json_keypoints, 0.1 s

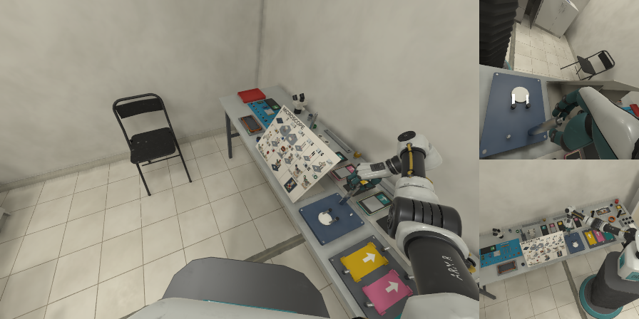R 497 -435 166, 0 0 -100, 12 99 0, 20, tips 15 29 124, 24 64 125, 6 64 125, -10 40 66, -22 39 59. Base. Camera 70 3 783, 65 7 -76, 10 -99 0
{"arm": {"points": [497.1, -435.1, 286.2, 494.8, -455.2, 166.2, 499.8, -415.1, 166.2], "thumb": [14.9, 29.1, 124.1], "index": [24.0, 64.5, 125.4], "middle": [6.3, 64.5, 124.9], "ring": [-9.9, 39.9, 65.9], "little": [-21.6, 38.9, 59.5]}, "base": [0.0, 0.0, 0.000]}

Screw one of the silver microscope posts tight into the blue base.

{"arm": {"points": [496.0, -435.1, 286.7, 493.7, -455.1, 166.7, 498.7, -415.3, 166.7], "thumb": [14.6, 29.7, 124.1], "index": [24.0, 64.4, 125.3], "ring": [-9.9, 39.8, 65.8], "little": [-21.3, 39.0, 59.3]}, "base": [-0.1, -0.2, 0.000]}
